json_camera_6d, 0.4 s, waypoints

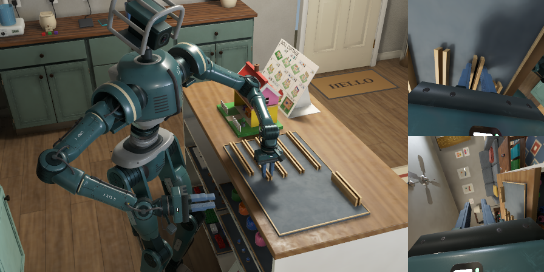R 22 202 1426, 99 -10 12, 2 84 54, 24. L 268 161 1945, 2 85 53, -95 18 -24, 22. Base. Camera 1213, -2 -84 -54
{"right": {"position": [0.022, 0.202, 1.426], "rotation": [0.155, 0.533, -0.832, 0.015, 0.840, 0.542], "gripper": 0.024}, "left": {"position": [0.268, 0.161, 1.945], "rotation": [0.296, 0.503, -0.812, -0.955, 0.176, -0.239], "gripper": 0.022}, "base": [0.000, 0.000, 0.000]}

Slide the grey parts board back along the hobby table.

{"right": {"position": [0.022, 0.202, 1.426], "rotation": [0.155, 0.534, -0.832, 0.015, 0.840, 0.542], "gripper": 0.024}, "left": {"position": [0.280, 0.159, 1.947], "rotation": [0.297, 0.504, -0.811, -0.954, 0.177, -0.240], "gripper": 0.000}, "base": [0.000, 0.000, 0.000]}
